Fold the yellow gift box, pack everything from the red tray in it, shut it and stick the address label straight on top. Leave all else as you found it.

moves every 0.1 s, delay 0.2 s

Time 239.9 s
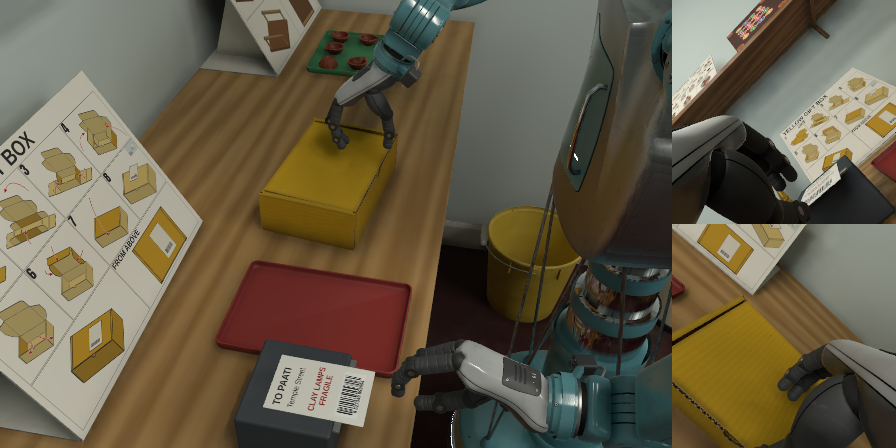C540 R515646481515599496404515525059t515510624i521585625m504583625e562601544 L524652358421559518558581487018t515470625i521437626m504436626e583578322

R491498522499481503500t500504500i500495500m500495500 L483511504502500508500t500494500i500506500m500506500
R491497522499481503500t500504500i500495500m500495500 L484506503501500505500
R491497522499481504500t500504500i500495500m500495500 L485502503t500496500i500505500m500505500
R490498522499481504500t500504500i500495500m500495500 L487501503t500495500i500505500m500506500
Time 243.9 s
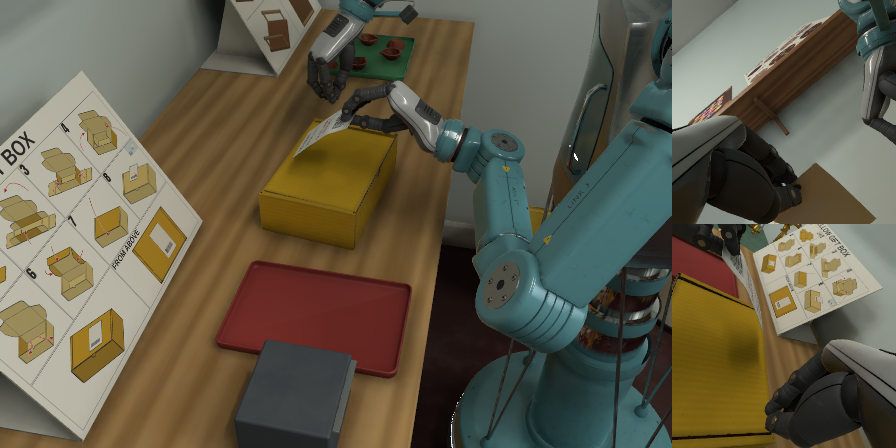C540 R503642510499600500418500443000t514541624i521551626m504550625e578592570 L511629472412538530535593488000t515457623i521448625m503448624e558635381

L500513507
hold
L500501500
hold
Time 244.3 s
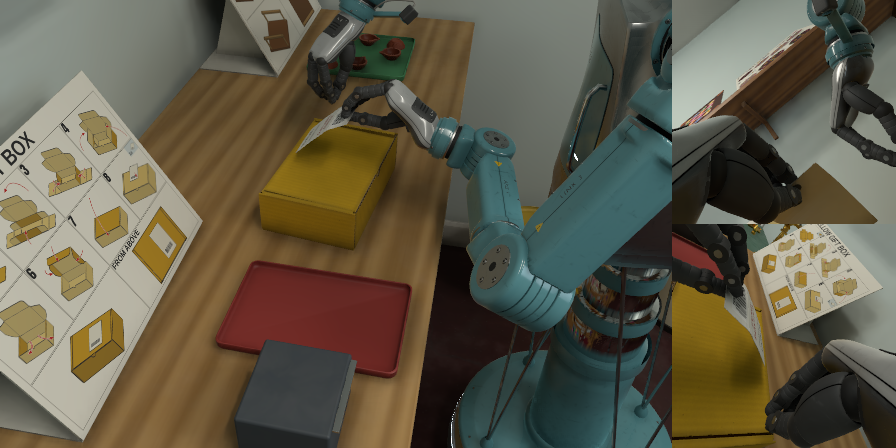C540 R503642510499600500418500443000t514541624i521551626m504550625e578592570 L511633478413537531535593488000t515457623i521448625m503448624e559636386

hold
hold
L500500499
R501500499
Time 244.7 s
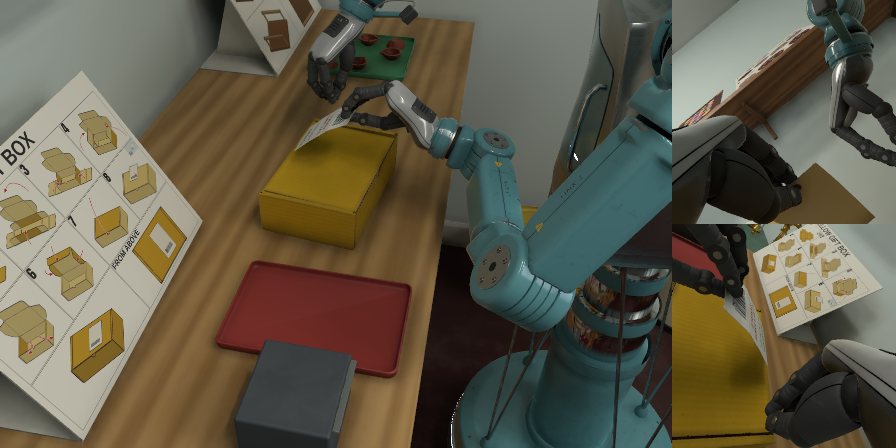C540 R503642510499600500418500443000t514541624i521551626m504550625e578592570 L511633478413537531535593487000t515457623i521448625m503448624e559636386

R502500499
hold
hold
hold
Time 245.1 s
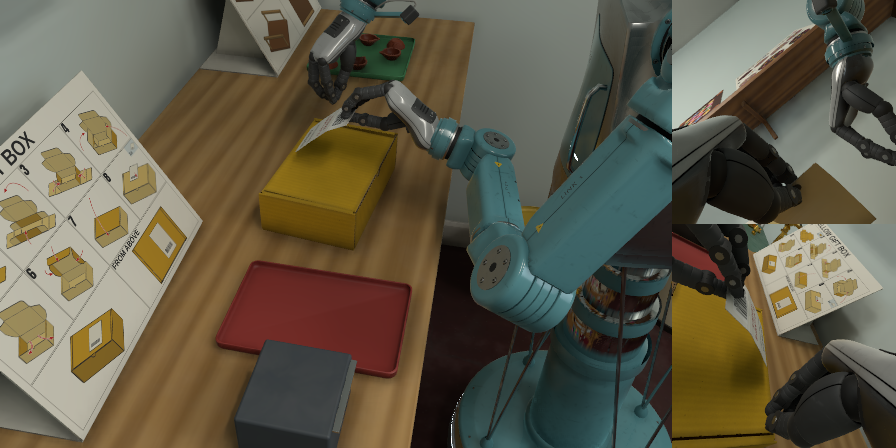C540 R503642510499600500418500443000t514541624i521551626m504550625e579592570 L511633478413538531535593487000t515457623i521448625m503448624e559636386

L500505500
L500510500499501500500
L499513500
L499512499499501501500
L500512500t504476488i499522488
